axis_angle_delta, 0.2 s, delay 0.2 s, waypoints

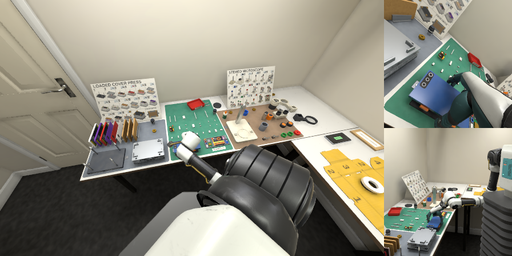R 380 -364 822, -1 -3 -100, 82 -57 1, 89, tips 15 -4 124, 24 100 126, 6 99 125, -10 41 57, -22 42 51. Base. Head -47 49. Camera 48 -61 1505, 45 -48 -76, -73 -69 1

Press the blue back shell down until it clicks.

position: 0.0 0.0 0.1; rotation: -0.78 0.60 0.18 0.7; gripper: 9.3; thumb: 0.0 -0.3 0.0; index: 0.0 0.1 0.0; middle: 0.0 0.3 0.0; ring: 0.0 -0.1 0.7; little: 0.0 -0.1 0.3
base: 0.0 0.0 0.0
